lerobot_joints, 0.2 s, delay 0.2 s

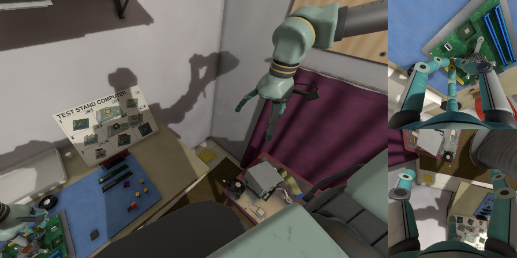R joints -7 125 6 123 -84 82 98, 340 -395 1146, 0 0 -100, 0 100 0, 142, tips 0 -82 147, 71 41 147, -71 41 147. L joints 80 64 -107 102 -123 78 -154, 435 390 864, 0 0 -100, -99 -11 0, 13, tips 0 14 145, 13 -7 146, -12 -8 146. Torso joints 429. Base. Camera 98 -35 1472, 63 -30 -71, -43 -90 0
{"right_j1.pos": -7.2, "right_j2.pos": 125.4, "right_j3.pos": 5.6, "right_j4.pos": 123.1, "right_j5.pos": -84.3, "right_j6.pos": 82.0, "right_j7.pos": 98.2, "right_grip.pos": 100, "right_thumb_x.pos": 0.0, "right_thumb_y.pos": -81.8, "right_thumb_z.pos": 146.7, "right_index_x.pos": 70.7, "right_index_y.pos": 40.8, "right_index_z.pos": 146.7, "right_middle_x.pos": -70.7, "right_middle_y.pos": 40.8, "right_middle_z.pos": 146.7, "left_j1.pos": 80.2, "left_j2.pos": 64.1, "left_j3.pos": -106.7, "left_j4.pos": 102.4, "left_j5.pos": -122.7, "left_j6.pos": 78.0, "left_j7.pos": -154.2, "left_grip.pos": 9, "left_thumb_x.pos": 0.0, "left_thumb_y.pos": 14.4, "left_thumb_z.pos": 145.5, "left_index_x.pos": 12.9, "left_index_y.pos": -7.5, "left_index_z.pos": 146.1, "left_middle_x.pos": -12.4, "left_middle_y.pos": -8.3, "left_middle_z.pos": 146.2, "t1.pos": 429.1, "forward.pos": 0.0, "left.pos": 0.0, "turn_left.pos": 0.0}

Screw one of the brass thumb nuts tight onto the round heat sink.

{"right_j1.pos": -7.3, "right_j2.pos": 125.4, "right_j3.pos": 5.6, "right_j4.pos": 123.1, "right_j5.pos": -84.3, "right_j6.pos": 82.0, "right_j7.pos": 98.2, "right_grip.pos": 100, "right_thumb_x.pos": 0.0, "right_thumb_y.pos": -81.8, "right_thumb_z.pos": 146.7, "right_index_x.pos": 70.7, "right_index_y.pos": 40.8, "right_index_z.pos": 146.8, "right_middle_x.pos": -70.7, "right_middle_y.pos": 40.8, "right_middle_z.pos": 146.8, "left_j1.pos": 74.8, "left_j2.pos": 64.7, "left_j3.pos": -98.6, "left_j4.pos": 102.4, "left_j5.pos": -125.6, "left_j6.pos": 82.4, "left_j7.pos": -102.4, "left_grip.pos": 12, "left_thumb_x.pos": 0.0, "left_thumb_y.pos": 16.7, "left_thumb_z.pos": 145.6, "left_index_x.pos": 14.3, "left_index_y.pos": -8.0, "left_index_z.pos": 145.5, "left_middle_x.pos": -13.8, "left_middle_y.pos": -8.0, "left_middle_z.pos": 145.6, "t1.pos": 429.1, "forward.pos": 0.0, "left.pos": 0.0, "turn_left.pos": 0.0}
